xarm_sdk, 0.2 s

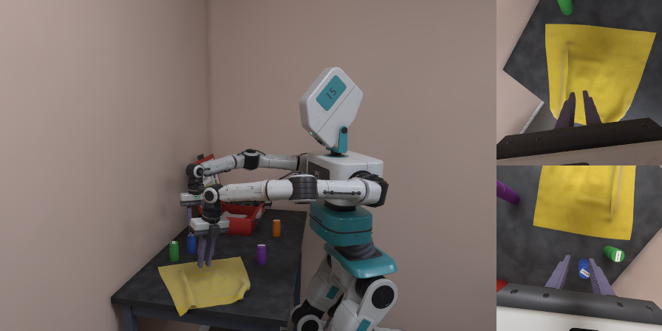R 619 -144 106, -1 7 -100, 100 4 0, 45. L 625 132 94, 14 -8 -99, -94 -32 -11, 19. Base. Camera 756 1310 669, -23 -95 -19, -97 24 0
right.set_servo_cartesian([619.4, -143.6, 106.0, -179.8, -4.3, 92.2])
right.set_gripper_position(298)
left.set_servo_cartesian([624.7, 131.5, 93.8, -173.7, -7.1, -72.0])
left.set_gripper_position(125)
base.move(0.0, 0.0, 0.0)

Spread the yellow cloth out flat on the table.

right.set_servo_cartesian([619.1, -106.2, 108.5, -180.0, -4.8, 90.1])
left.set_servo_cartesian([649.3, 135.1, 85.7, -168.6, -14.0, -57.3])
left.set_gripper_position(67)
base.move(0.0, 0.1, 0.0)
